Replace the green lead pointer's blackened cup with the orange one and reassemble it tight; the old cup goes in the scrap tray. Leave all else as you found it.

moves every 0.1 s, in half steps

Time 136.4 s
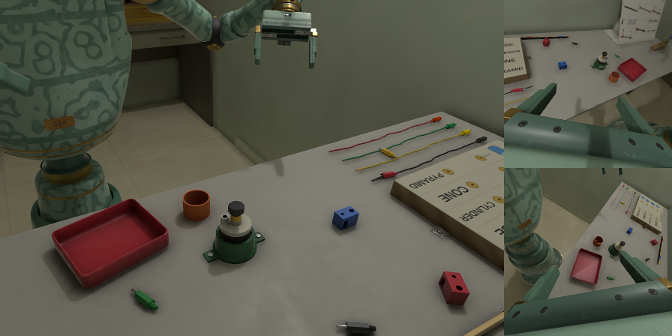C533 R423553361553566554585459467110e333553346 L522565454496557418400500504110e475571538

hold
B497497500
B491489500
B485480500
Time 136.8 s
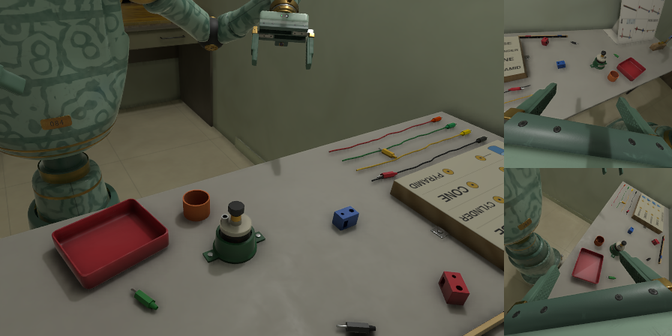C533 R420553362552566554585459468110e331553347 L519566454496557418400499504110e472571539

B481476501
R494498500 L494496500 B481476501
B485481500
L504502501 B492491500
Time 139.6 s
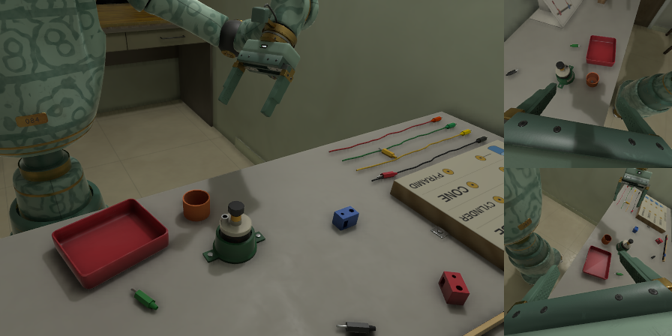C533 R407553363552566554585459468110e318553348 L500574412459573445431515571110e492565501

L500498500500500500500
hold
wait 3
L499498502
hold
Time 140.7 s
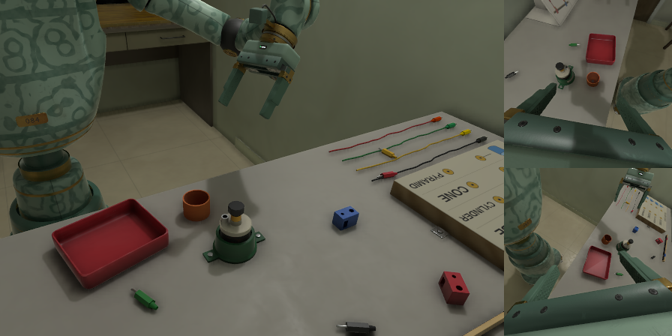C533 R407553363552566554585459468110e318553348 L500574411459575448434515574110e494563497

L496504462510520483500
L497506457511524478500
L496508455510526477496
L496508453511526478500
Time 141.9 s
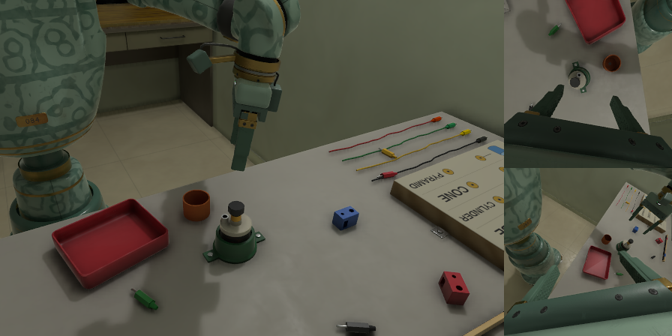C533 R407553363552566554585459468110e318553348 L499582381485598490493509599085e495542454

L499514459509524479495e479466444
L499512467507520481500e479472454
L500510475507514486500e482478465
L501504487502508493500
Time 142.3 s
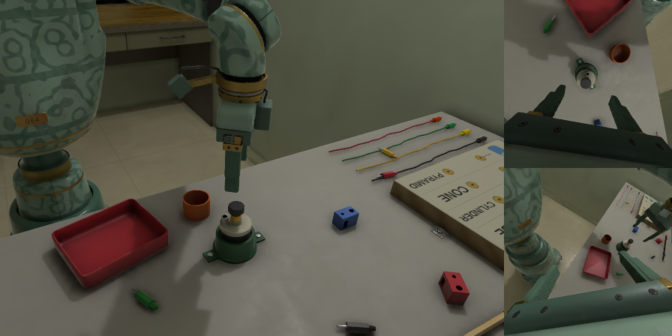C533 R407553363552566554585459468110e318553348 L499585372499600500511500599080e491536443

hold
hold
hold
L500510500500506500491
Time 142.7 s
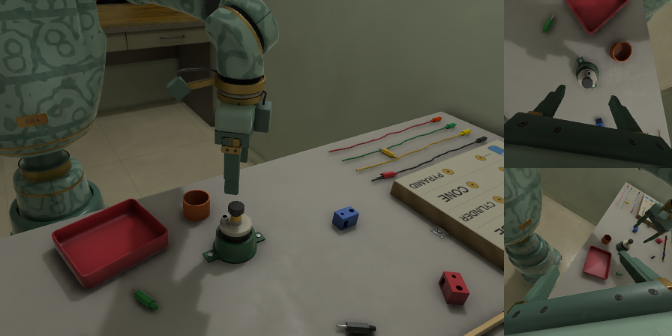C533 R407553363552566554585459468110e318553348 L499585372500600500513500599080e490536443

L500524500500516500473
L500536500500526500500
L500544500500530500489
L498546501500526500500
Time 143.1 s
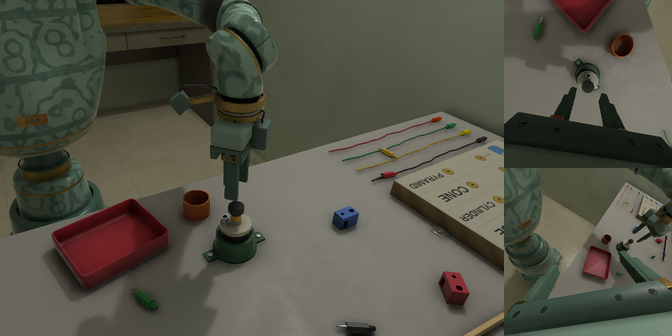C533 R407553363552566554585459468110e318553348 L499593371500600500530500595042e490539443

L500544500500520500500
L500540500
L499536502
L501520502
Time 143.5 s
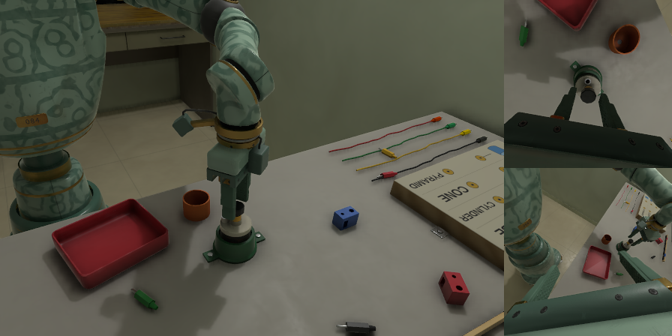C533 R407553363552566554585459468110e318553348 L499602371500600500538500592042e488543442

L500506500499500498497
hold
L498500501500500500500
hold
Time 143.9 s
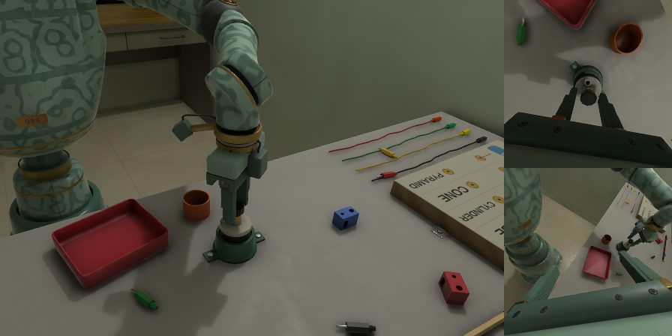C533 R407553363552566554585459468110e318553348 L499603371500600500538500592039e488544442

L501500502500500500461
hold
hold
hold
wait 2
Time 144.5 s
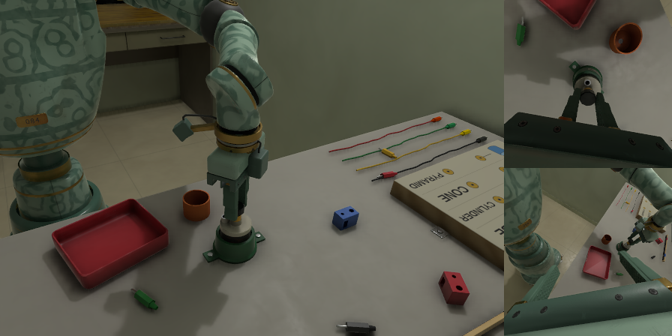C533 R407553363552566554585459468110e318553348 L499603371500600500538500592027e488544442

L500498500500454500500
L500498500500408500500
L500498500499394498500
L500498500499392498500
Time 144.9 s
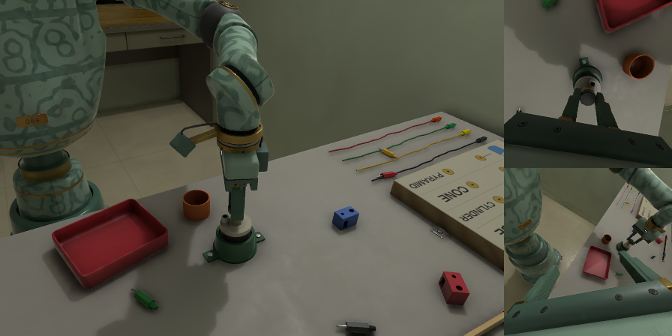C533 R407553363552566554585459468110e318553348 L499603371500600500475500597027e488545442

L500498500499392498500
L500498500499390498500e498500501
L500498500499392498500
L500496500499392498500e500498500
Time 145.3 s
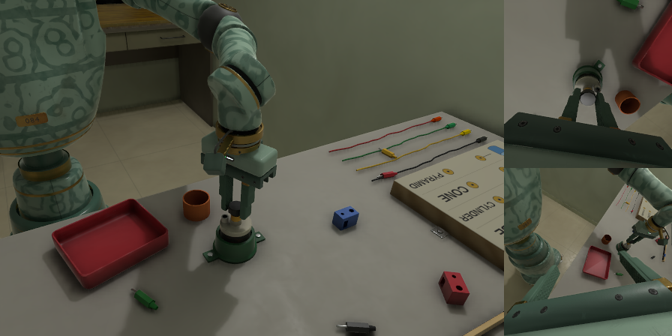C533 R407553363552566554585459468110e318553348 L499603371499600500411499546027e487546442

L500496500499392496500
L501496502501394496500e502496499
L501496502501392498500
L501496502501390498500e502496499
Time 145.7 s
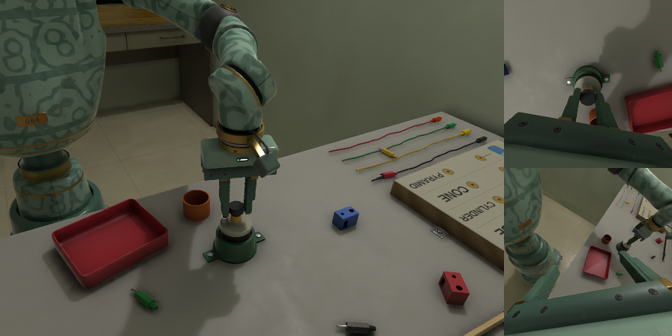C533 R407553363552566554585459468110e318553348 L500603371499600500406499466027e487546442

L501496502501392496500
L501496502501392498500e499496498
L501496502501392498500e501490496
L499496502503392497500
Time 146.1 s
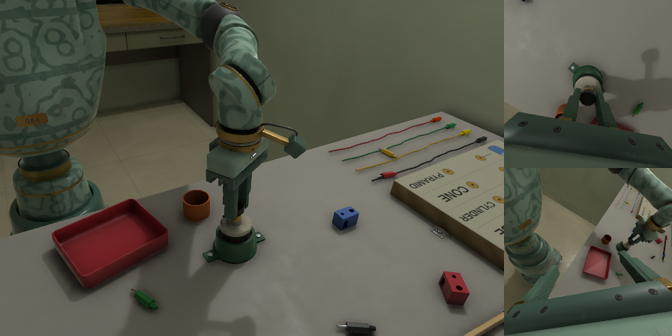C533 R407553363552566554585459468110e318553348 L500603371499600499462499408027e488546443

L499496502503392497500e499496496
L499496502503392497500
L499494502504392499500e497496495
L499494502502392499500
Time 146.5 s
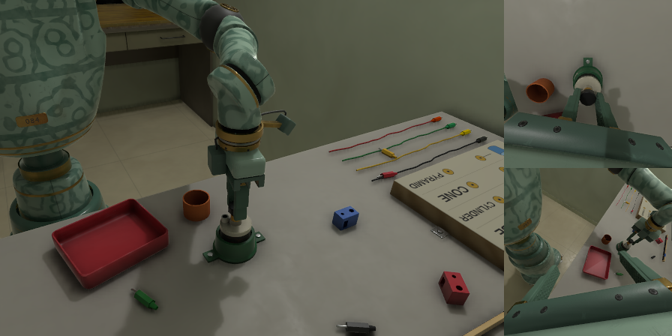C533 R407553363552566554585459468110e318553348 L500603371500600499543499410027e488546443

L499494502502392499500e499494496
L499494502502392499500
L498494501502392499500e498494494
L498494501502392501500
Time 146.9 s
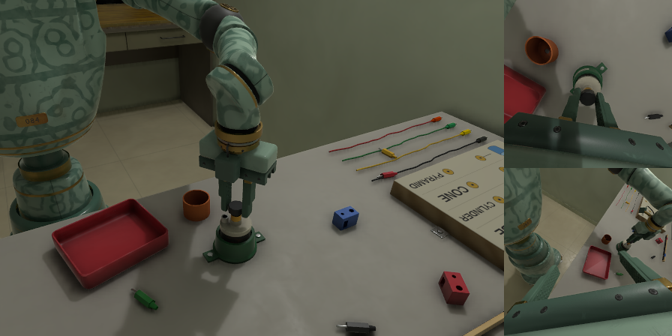C533 R407553363552566554585459468110e318553348 L500603371501600499592499460027e488546443

L498494501500390500500
L498494501500400500500
L498494501500438500500
L498494501500478500500
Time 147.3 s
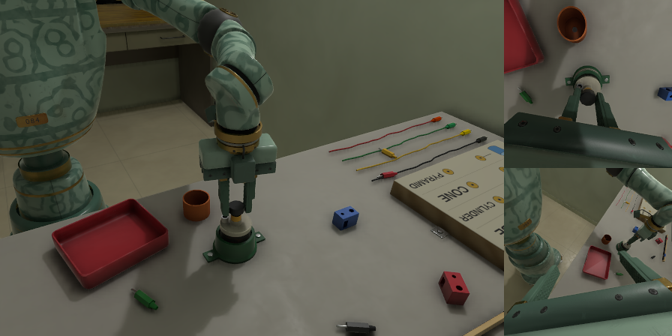C533 R407553363552566554585459468110e318553348 L500603371501600500596499528027e487548443

hold
hold
L498494501501500502513
hold
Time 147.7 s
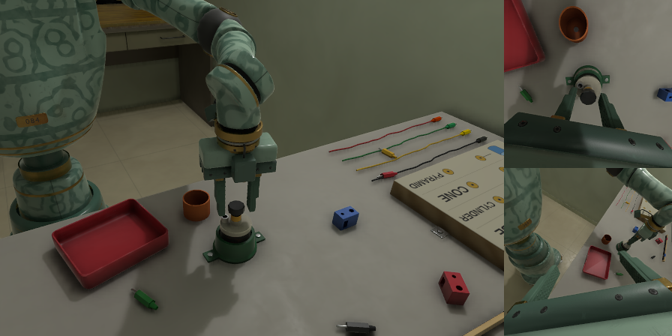C533 R407553363552566554585459468110e318553348 L499602371500600500596500528040e487548442

L499498502500500500500
hold
L501500502500524500500
L500500500500568500500
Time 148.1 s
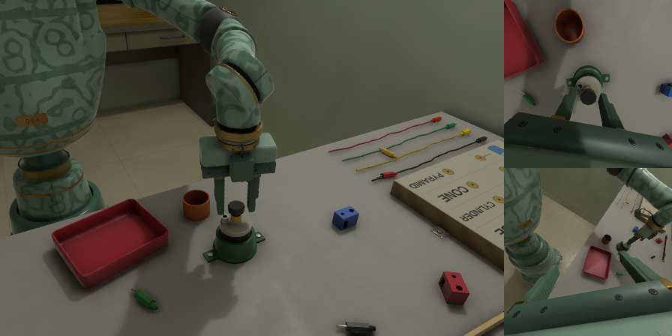C533 R407553363552566554585459468110e318553348 L499603371500600500598500521040e487548443

L500498500500596500500
L501498502501604502500
L501500502501604502500
L500500500500604500500
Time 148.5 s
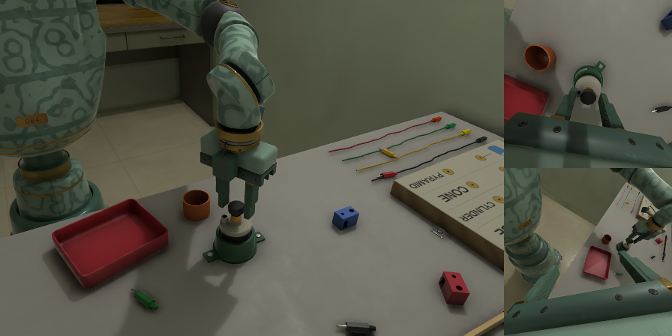C533 R407553363552566554585459468110e318553348 L499603371500600500580500440040e488544443

L498498501500606500500
L498498501501606502500
L500500500501606502500
L500498500500604500500
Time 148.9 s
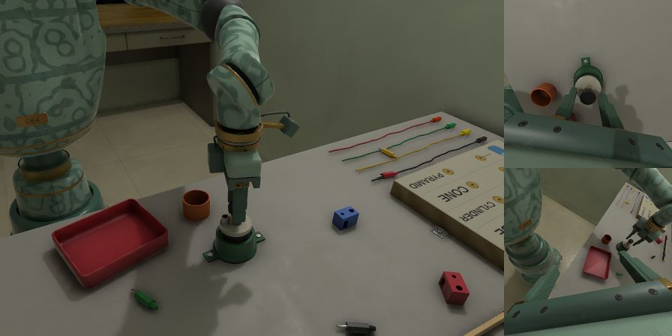C533 R407553363552566554585459468110e318553348 L499603371500600500521500402040e489541442

L499498502500606500500
L501498502501606502500
L500500500501606502500
L500500500500606500500
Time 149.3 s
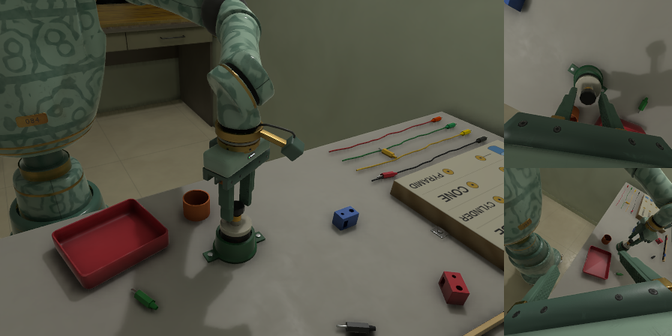C533 R407553363552566554585459468110e318553348 L499603371500600500436500423040e489538442

L498498501500604500500
L500498500501606502500
L500498500501606502500
L500500500500604500500
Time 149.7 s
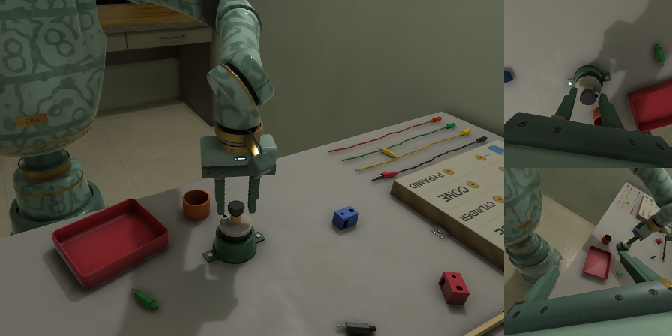C533 R407553363552566554585459468110e318553348 L499603371500600500400500494040e489536441

L499500502500604500500
L499498502501606502500
L500498500501606502500
L500500500501604502500
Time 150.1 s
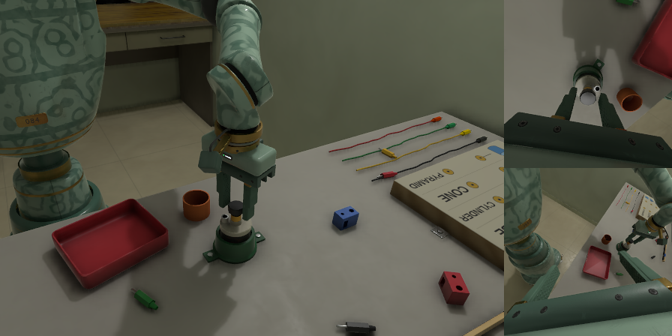C533 R407553363552566554585459468110e318553348 L499603371500600500420500560040e489534441

L500500500500606500500
L500498500500606500500
L501498502501604502500
L499498502501604502500
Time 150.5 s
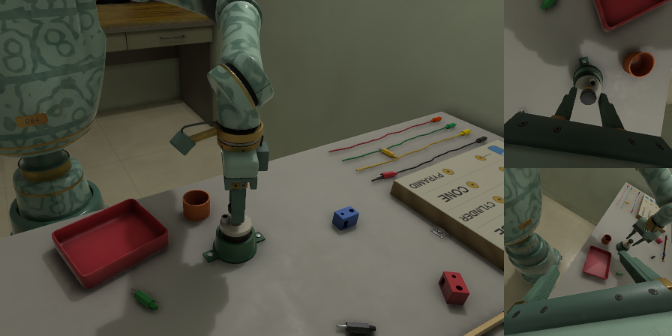C533 R407553363552566554585459468110e318553348 L500603371500600500487500599040e489532441

L498500501500606500500e500500500
L500500500502606499500
L501500502502582501500
L500498500500540500500
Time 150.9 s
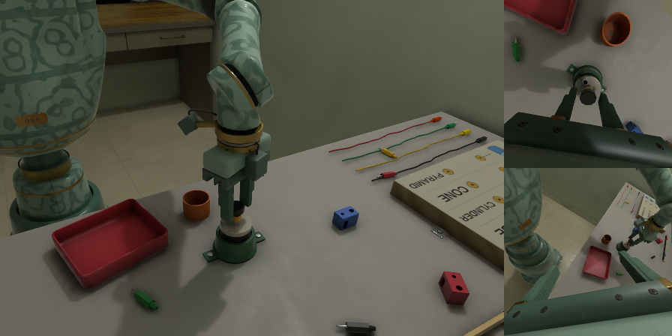C533 R407553363552566554585459468110e318553348 L500603371500600500560500580040e489531440

hold
hold
L501498502500498500460
hold
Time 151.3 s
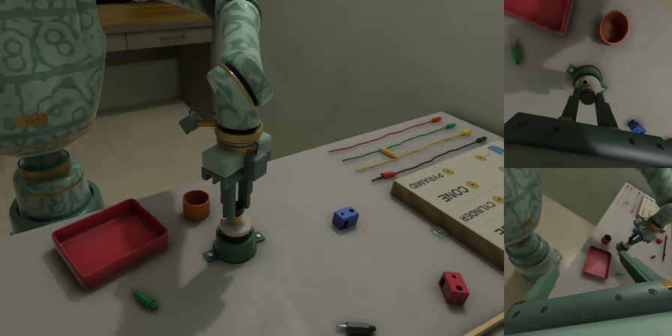C533 R407553363552566554585459468110e318553348 L500603371501600500561500579028e489531441

hold
hold
L498498501500476500500
L498498501500434500500
L498498501500404500500
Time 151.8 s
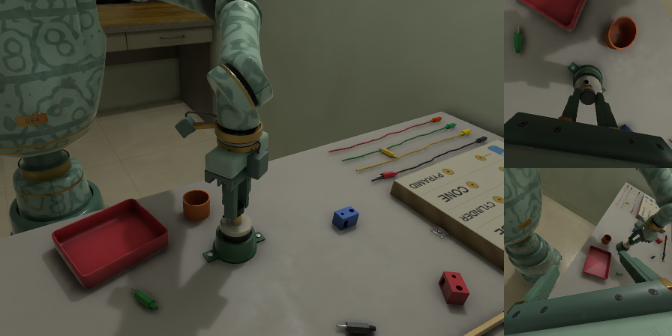C533 R407553363552566554585459468110e318553348 L500603371500600500540500592027e489532441

L498498501500396500500
L498498501499394498500
L498498501499394498500
L498498501498394499500
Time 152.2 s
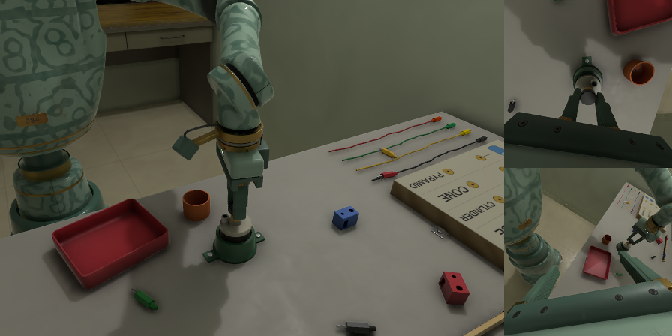C533 R407553363552566554585459468110e318553348 L500603371500600500462500592027e489533441

L500498500499396498500
L500498500499394498500
L500498500499396496500
L500496500499394498500
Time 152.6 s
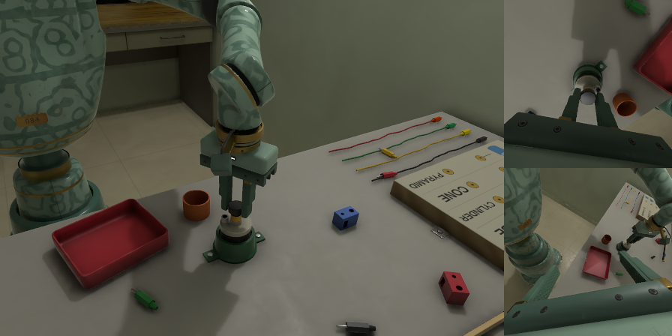C533 R407553363552566554585459468110e318553348 L499603371499600500411499546027e489535441

L500496500499394496500
L500496500499394496500e501514504
L500496500499394496500
L500496500501394496500
